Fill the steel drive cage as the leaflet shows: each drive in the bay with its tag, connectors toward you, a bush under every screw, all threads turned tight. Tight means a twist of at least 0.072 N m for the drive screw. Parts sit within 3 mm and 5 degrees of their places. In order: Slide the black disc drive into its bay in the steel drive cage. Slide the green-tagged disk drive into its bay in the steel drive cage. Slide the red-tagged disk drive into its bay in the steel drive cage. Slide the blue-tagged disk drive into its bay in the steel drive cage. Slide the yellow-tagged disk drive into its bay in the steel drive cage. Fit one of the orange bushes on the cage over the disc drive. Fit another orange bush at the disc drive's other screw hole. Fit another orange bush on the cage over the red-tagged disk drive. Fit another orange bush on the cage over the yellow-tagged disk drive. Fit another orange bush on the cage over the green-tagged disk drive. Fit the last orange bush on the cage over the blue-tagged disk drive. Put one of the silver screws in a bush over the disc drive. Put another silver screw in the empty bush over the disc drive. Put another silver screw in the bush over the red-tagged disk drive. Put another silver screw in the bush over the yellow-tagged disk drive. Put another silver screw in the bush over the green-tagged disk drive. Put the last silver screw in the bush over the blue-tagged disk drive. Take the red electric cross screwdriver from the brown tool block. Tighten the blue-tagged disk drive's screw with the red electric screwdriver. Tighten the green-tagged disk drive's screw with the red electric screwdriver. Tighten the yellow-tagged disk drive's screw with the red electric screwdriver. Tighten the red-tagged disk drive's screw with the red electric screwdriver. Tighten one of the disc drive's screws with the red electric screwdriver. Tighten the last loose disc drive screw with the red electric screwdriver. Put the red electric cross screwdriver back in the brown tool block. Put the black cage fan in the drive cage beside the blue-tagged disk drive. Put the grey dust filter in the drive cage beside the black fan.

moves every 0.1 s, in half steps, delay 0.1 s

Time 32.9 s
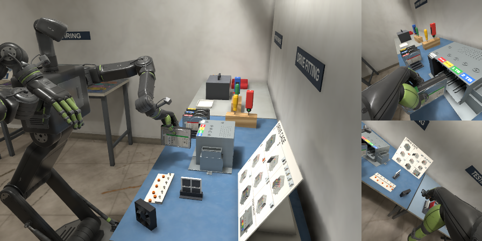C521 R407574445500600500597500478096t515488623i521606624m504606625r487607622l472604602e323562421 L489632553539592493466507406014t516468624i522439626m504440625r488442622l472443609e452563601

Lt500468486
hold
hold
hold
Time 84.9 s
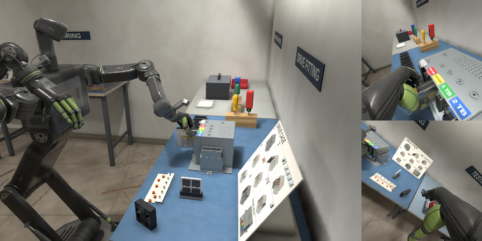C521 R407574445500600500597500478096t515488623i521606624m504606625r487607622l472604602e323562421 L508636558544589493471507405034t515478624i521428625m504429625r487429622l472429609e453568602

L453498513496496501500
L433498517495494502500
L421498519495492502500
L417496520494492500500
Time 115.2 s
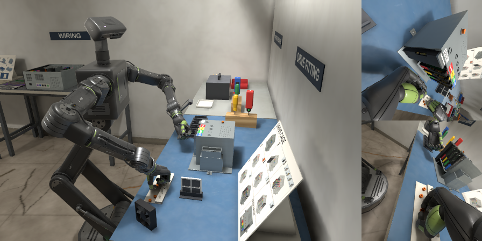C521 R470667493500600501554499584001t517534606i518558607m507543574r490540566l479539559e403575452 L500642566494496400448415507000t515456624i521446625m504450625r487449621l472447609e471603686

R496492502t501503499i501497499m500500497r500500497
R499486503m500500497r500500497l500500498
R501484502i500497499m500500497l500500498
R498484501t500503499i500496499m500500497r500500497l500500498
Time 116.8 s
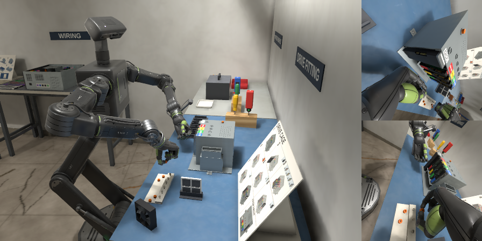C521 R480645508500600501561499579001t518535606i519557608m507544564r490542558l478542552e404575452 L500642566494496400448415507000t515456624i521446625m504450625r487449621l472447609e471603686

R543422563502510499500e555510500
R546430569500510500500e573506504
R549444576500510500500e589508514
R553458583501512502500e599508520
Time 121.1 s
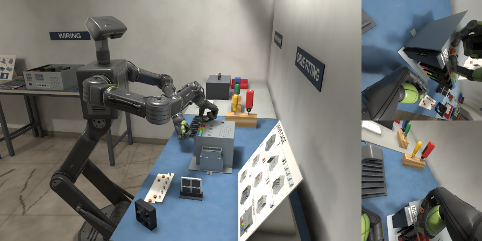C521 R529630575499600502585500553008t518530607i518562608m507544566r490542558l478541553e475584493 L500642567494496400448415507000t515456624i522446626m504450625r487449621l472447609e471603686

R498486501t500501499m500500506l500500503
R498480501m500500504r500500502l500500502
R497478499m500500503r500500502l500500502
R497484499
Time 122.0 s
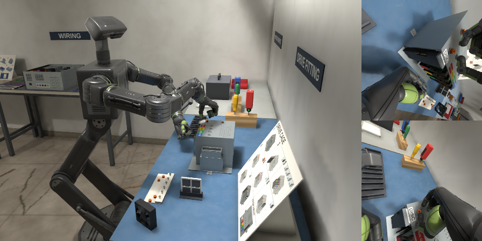C521 R529626575499600502585500553007t518531606i518563608m507543574r490541565l479540559e475582493 L500642567494496400448415507000t515456624i522446626m504450625r487449621l472447609e471603686

R483502489
R484508488r500500501
R488510490
R493506495
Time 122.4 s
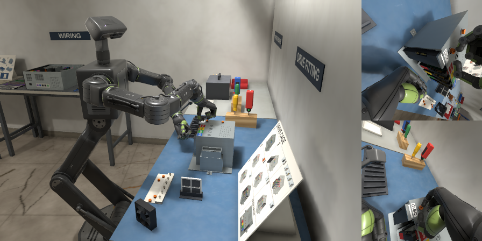C521 R527627573499600502585500553007t518531606i518563608m507543574r490540566l479539559e474583491 L500642567494496400448415507000t515456624i522446626m504450625r487449621l472447609e471603686

R496502500
hold
R496502500
R493502499
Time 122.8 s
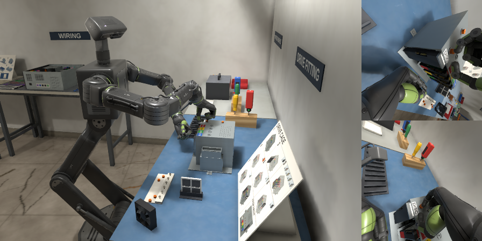C521 R526628573499600502585499553007t518531606i518563607m507543574r490540566l479539559e473583490 L500642567494496400448415507000t515456624i522446626m504450625r487449621l472447609e471603686

R493500499
R496496500
R499492498
R500486500e503484501
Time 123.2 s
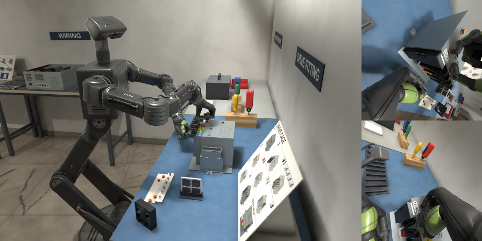C521 R526628573499600502585500553007t518531606i518563608m507543574r490540566l479539559e473583490 L500642567494496400448415507000t515456624i522446626m504450625r487449621l472447609e471603686

R500482500e503484501
hold
R497494499
hold
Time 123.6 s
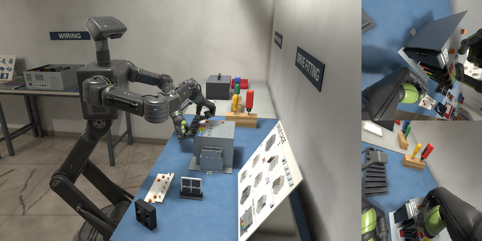C521 R526626573499600502585500553007t518531606i518563608m507543574r490540566l479539559e474581490 L500642567494496400448415507000t515456624i522446626m504450625r487449621l472447609e471603686

hold
R512498496
R526500493
R536500490
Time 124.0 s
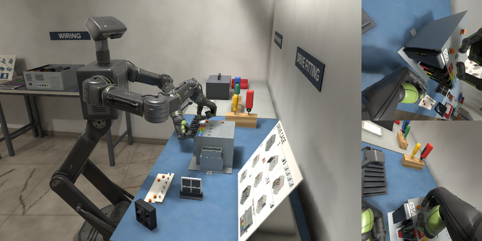C521 R528625572499600502585500553007t518531606i518563608m507543574r490540566l479539559e474581490 L500642567494496400448415507000t515456624i522446626m504450625r487449621l472447609e471603686

R541500487
R543500486
R543500486
R542500489
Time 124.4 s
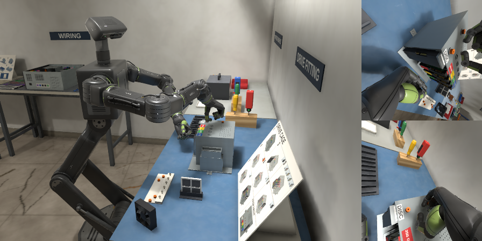C521 R537626570499600502585500553007t518531606i518563608m507543574r490540566l479539559e475581492 L500642567494496400448415507000t515456624i522446626m504450625r487449621l472447609e471603686

R540500490
R531506490
R519508492499500498500
R507506496
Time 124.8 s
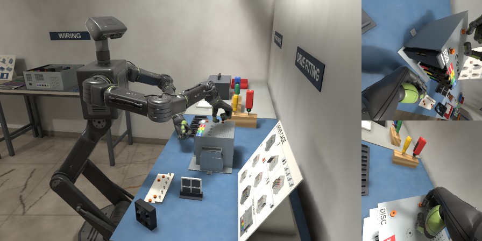C521 R545627568499600502585500553007t518531606i518563608m507543574r490540566l479539559e477582495 L500642567494496400448415507000t515456624i522446626m504450625r487449621l472447609e471603686

R500502500
R495500503
R493500504
R492500506
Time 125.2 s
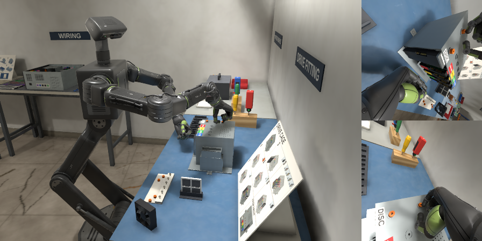C521 R546628568500600502585499553007t518531606i518563608m507543574r490540566l479539559e477583496 L500642567494496400448415507000t515456624i522446626m504450625r487449621l472447609e471603686

R492500506
R495496503
R497492499
R499486498
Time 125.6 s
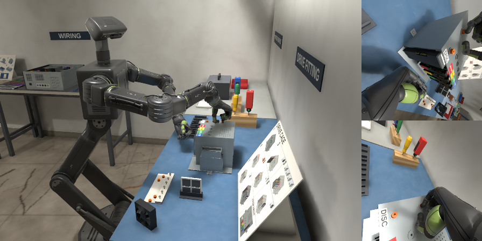C521 R545628569499600502585500553007t518531606i518563608m507543574r490540566l479539559e477583496 L500642567494496400448415507000t515456624i522446626m504450625r487449621l472447609e471603686

R499482498
hold
R497494499
hold
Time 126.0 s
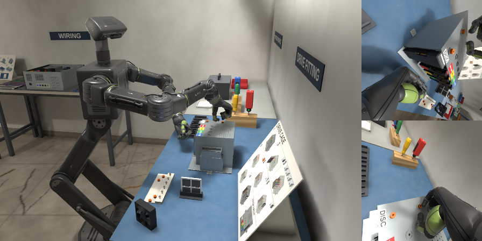C521 R545625568500600502585499553007t518531606i518563608m507543574r490540566l479539559e477582496 L500642567494496400448415507000t515456624i522446626m504450625r487449621l472447609e471603686

hold
R487490489500496500500t500499500i500501500
R474480477500490500500e484490470
R458470463502484499500e472486451
R447462451502480499500e465484444
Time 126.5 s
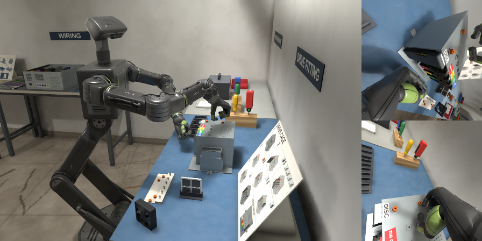C521 R540622564500600502581499559008t518530606i518564608m507543574r490540566l479539559e473580489 L500642567494496400448415507000t515456624i522446626m504450625r487449621l472447609e471603686

R438458443500476500500
R430456437500472500500 Lt500496499
R427464435500470500500 L498496501
R426478433500468500500
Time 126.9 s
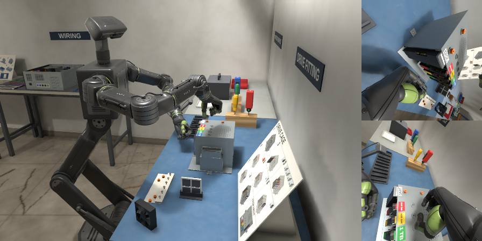C521 R528614552501600502569498572008t518530606i518564608m507543574r490540566l479539559e465578478 L500642567494496400448415507000t515456624i522446626m504450625r487449621l472447609e471603686

R426504433500468500500
R428530437499470503500
R431550439499472503500
R436560443500474500500
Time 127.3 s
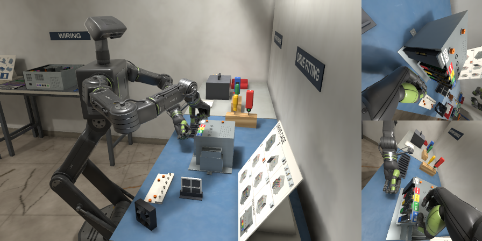C521 R512617538500600502551499586008t518530606i518564608m507543574r490540566l479539559e450579466 L500642567494496400448415507000t515456624i522446626m504449625r487449621l472447609e471603686

R440564446500476500500
R441566448500476500500
R439566449500476500500
R439566449498476501500
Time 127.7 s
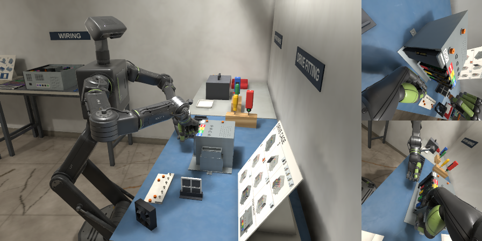C521 R499632526501600502534498594008t518530606i518564608m507543574r490540566l479539559e435583458 L500642567494496400448415507000t515456624i522446626m504449625r487449621l472447609e471603686

R439566449498474501500
R438566447500474500500
R441564448499476498500
R441564450497476499500
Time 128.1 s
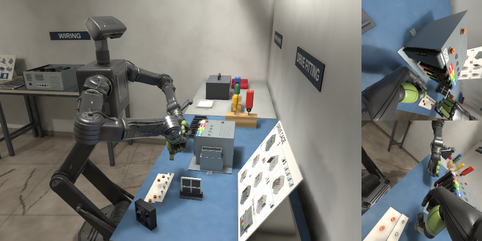C521 R485647514500600502516498599008t518530606i518564608m507543574r490540566l479539559e423583455 L500642566494496400448415507000t515456624i522446626m504449625r487449621l472447609e471603686

R443560453498476501500
R451550458500480500500
R462538471500486500500
R476524481499490498500
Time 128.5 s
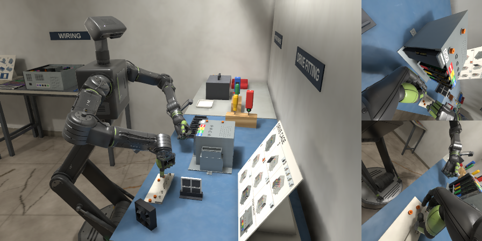C521 R474660504500600502500498600008t518530606i518564608m507543574r490540566l479539559e416582453 L500642566494496400448415507000t515456624i522446626m504449625r487449621l472447609e471603686

R486510491
R495502498498498501500
hold
hold
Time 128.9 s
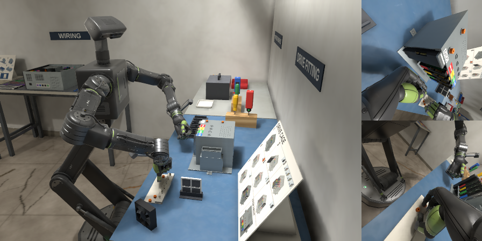C521 R472662502500600502496498600008t518530606i518564608m507543574r490540566l479539559e414582453 L500642566494496400448415507000t515456624i522446626m504449625r487449621l472447609e471603686

hold
hold
R500496504
hold
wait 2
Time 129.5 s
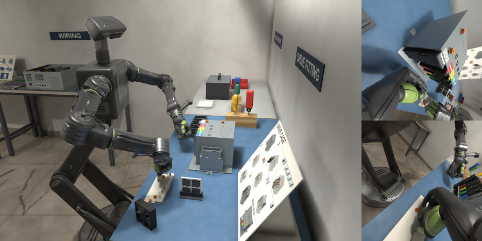C521 R472662503500600501496499600008t518530606i518564608m507543574r490540566l479539559e415582453 L500642566494496400448415507000t515456624i522446626m504449625r487449621l472447609e471603686

R493510508
R490520510
R491524509 Lt500497499
R496520505
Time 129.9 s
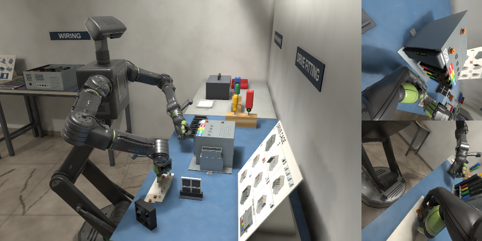C521 R471665504500600501496499600008t518530606i518564608m507543574r490540566l479539559e415583453 L500642566494496400448415507000t515456624i522446626m504449625r487449621l472447609e471603686

R496510502
R498502501
hold
Rt500505500i500496500
hold
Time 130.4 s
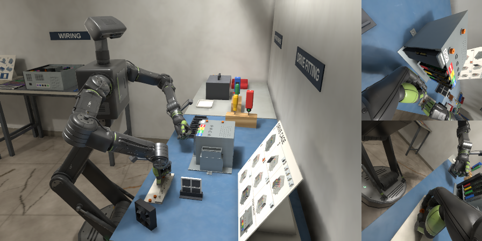C521 R471667504500600501496499600008t518530606i518564607m507543574r490540566l479539559e416584454 L500642567494496400448415507000t515456624i522446626m504449625r487449621l472447609e471603686

Ri500496500
Ri501496501
Ri501496501
Rt500499500i500500501
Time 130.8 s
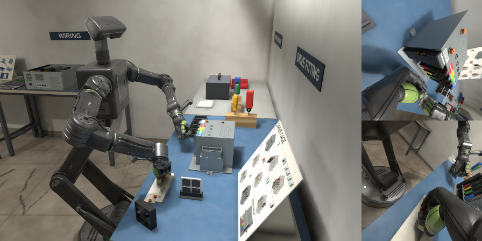C521 R471667504500600502496498600001t518535606i519559608m507543574r490540566l479539559e416584454 L500642566494496400448415507000t515456624i522446626m504449625r487449621l472447609e471603686

Rt500500499i500499499m500500499r500500499
Rt500502498i500498498m500500497r500500497l500500497
R498498501
R498492501t500503499i500497500m500500497r500500497
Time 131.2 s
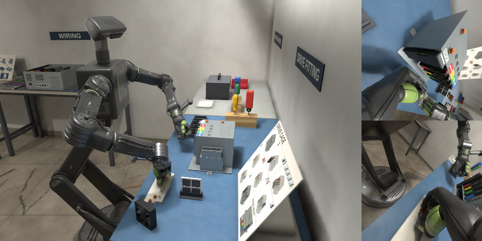C521 R471667504500600502496498600001t518534606i519558607m507543573r490540565l479539559e416584454 L500642566494496400448415507000t515456624i522446626m504449625r487449621l472447609e471603686

R498486501m500500497r500500497l501501498
R499484503i500497499m500500497l501501498
R499484503t501504499i501496498m500500497r500500497l500501498
Rm500500497l500500498
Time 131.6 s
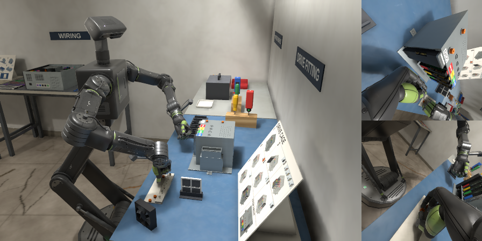C521 R471666504500600501496499600001t517535606i518557608m507543569r491540561l479540555e415584453 L500642566494496400448415507000t515456624i522446626m504449625r487449621l472447609e471603686

Rm500500497r499501498l500500498
Rr499501498l500501498
Rm500501498
R499496503
R505486513500506500500
